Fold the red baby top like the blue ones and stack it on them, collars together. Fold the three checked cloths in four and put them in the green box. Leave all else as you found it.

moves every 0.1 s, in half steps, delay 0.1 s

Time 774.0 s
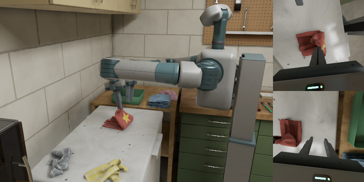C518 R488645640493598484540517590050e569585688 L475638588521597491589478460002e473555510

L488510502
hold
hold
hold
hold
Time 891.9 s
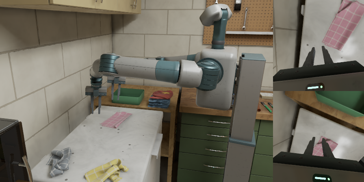C518 R462642644491600497600509503033e549579673 L436645585493600503599506516033e473551508

R530468511502474502500 L511476490502464500500
R532468511502474502500 L512478488502464500500
R534468511502472500500 L512478488502464500500
R536470511500472500503 L514480488502464500503e501484496
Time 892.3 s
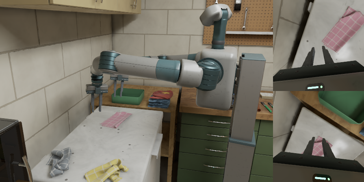C518 R467637646490599497598510518033e554577678 L438641583493600502593506536033e473547506

R538470510500472500500 L516480487504464497500e501482496
R540472512500474502500 L516482487504464497500e501484494
R542472510500474502500 L518482487504464499500
R544472509500474502500 L520486487502464500500
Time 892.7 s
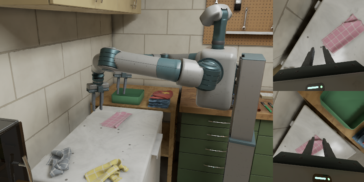C518 R473632648490599496593511534036e559575683 L440638581493600503583504555036e473543503

R546472509502474500500 L522488486502464500500
R548472509502474500503 L522488486502464500503
R546476507502476500500 L524490488502466498500
R543478505500478500500 L522492488502470498500
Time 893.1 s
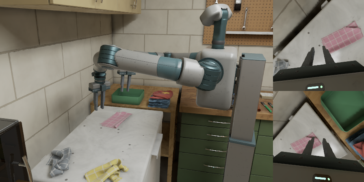C518 R480628650490599495587511548040e564573688 L443636579493600502570503572039e473540501

R535484505500482500500 L520494489502476498500
R529486504500486500500 L515494492502482500500
R518492501
R510494498500496500500 L506498497
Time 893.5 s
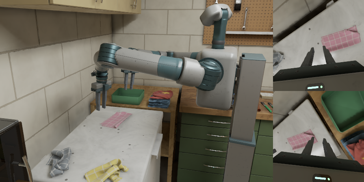C518 R486625651490599494581511558039e569572691 L446635578493600502558502582039e473539498

R504498497 L504498497500498500500
hold
hold
hold
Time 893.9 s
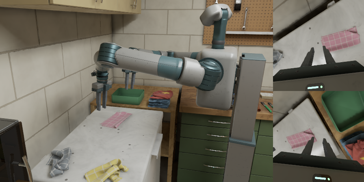C518 R487625651490599494580511559039e570572692 L447635578493600502555502583039e473538498

hold
hold
L501498496
hold
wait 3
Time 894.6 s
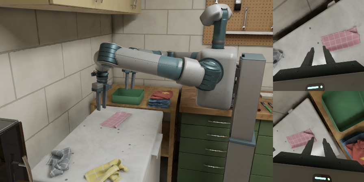C518 R487625651490599494580511559039e570572692 L447635577493600502556502583039e473538498

R499500496500496500500
R494502491500490500500
R490506485502482500500
R485510480502476500500
R482514478502470500500
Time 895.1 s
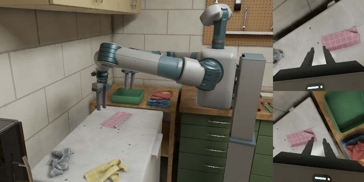C518 R486626650491599494576511564039e569572691 L447635577493600502556502583039e473538498

R480516477502466498497
R480518475502464498500
R480518475504464499500
R482520475504464499500
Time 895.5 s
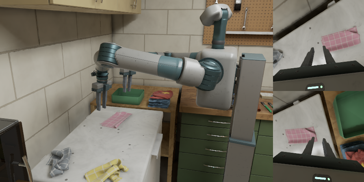C518 R483629646493600493562509578036e564573687 L447635577493600502556502583039e473538498

R484520476502464500500
R484522478502464500500
R484522478502464500500
R485524480502464500500
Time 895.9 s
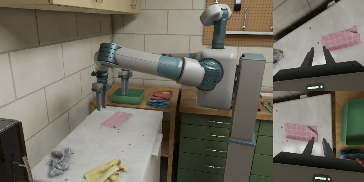C518 R479633643495600493544508589036e560574684 L447635577493600502556502583039e473538498

R485524480502464500497
R487526482502464500500
R487526482504464499500
R489526483504464499500
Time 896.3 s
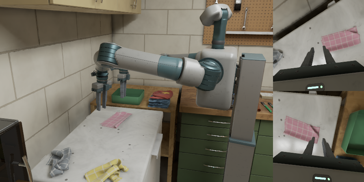C518 R477637640497600494524507597033e556576680 L447635577493600502556502583039e473538498

R489526483502464500500
R492528485502464500500
R492528485502464498497
R494530489504464497500
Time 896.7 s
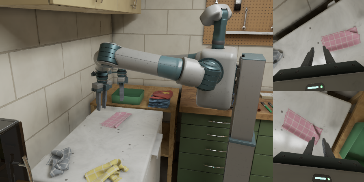C518 R475642637499600495503505600033e553577677 L447635577493600502556502583039e473538498

R494528489502464500500
R496530488502464500500
R496530490502464500500
R496530490502468500500
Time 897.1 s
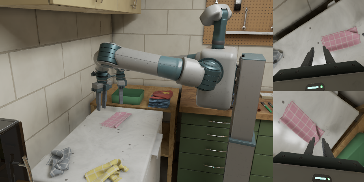C518 R473648635501600496482504598030e550579674 L447635577493600502556502583039e473538498

R496532490500472500500
R499534492500476502500
R501536492500478502497
R501538494500480502500
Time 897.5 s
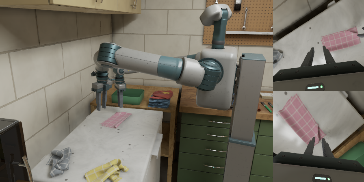C518 R472653634502600497466504594030e549581672 L447635577493600503556502583039e473538498

R499538494500480500500
R499536496500480500500
R501534496500482500500
R501528496500484502500
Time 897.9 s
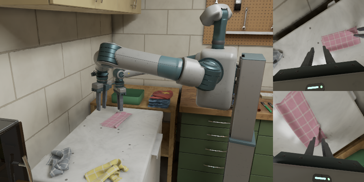C518 R472660633502600497454504589027e548585670 L447635577493600502556502583039e473538498

R502520498500488502500
R502510498
hold
hold
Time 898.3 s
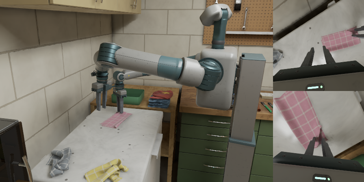C518 R472664633502600497449503586027e548587669 L447635577493600502556502583039e473538498

R502498500
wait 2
R502500500
hold
R502502500
R502504500
